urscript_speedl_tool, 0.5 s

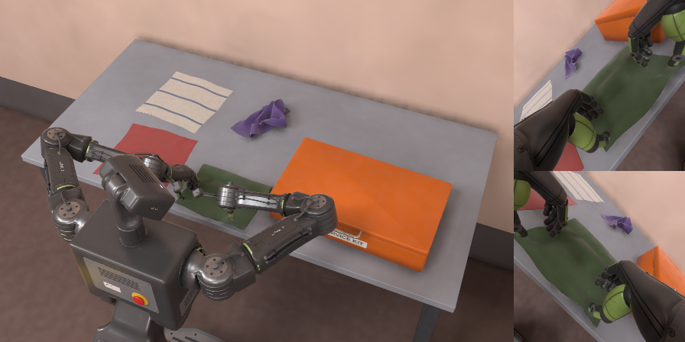R -108 1518 1204, -2 100 0, 21 0 98, 36, tips 15 21 124, 21 72 126, 4 73 126, -13 73 122, -27 75 109. L -267 1518 1285, 4 100 -2, -69 2 -72, 36, tips 15 -21 124, 21 -72 125, 4 -72 125, -12 -73 122, -28 -75 109. Base. Camera 1562, -2 74 67, 100 2 0

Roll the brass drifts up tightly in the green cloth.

speedl(in_tool([0.000, -0.002, 0.006, 0.00, 0.00, 0.00]), a=5) # right
rq_move(160) # right
set_thumb([0.000, 0.000, 0.000]) # right
set_index([0.000, 0.000, 0.000]) # right
set_middle([0.000, 0.000, 0.000]) # right
set_ring([0.000, 0.000, 0.000]) # right
set_little([0.000, 0.000, 0.000]) # right
speedl(in_tool([0.011, 0.002, 0.010, -0.02, 0.00, -0.05]), a=5) # left
rq_move(160) # left
set_thumb([0.000, 0.000, 0.000]) # left
set_index([0.000, 0.000, 0.000]) # left
set_middle([0.000, 0.000, 0.000]) # left
set_ring([0.000, 0.000, 0.000]) # left
set_little([0.000, 0.000, 0.000]) # left
set_base([0.000, 0.000, 0.000])
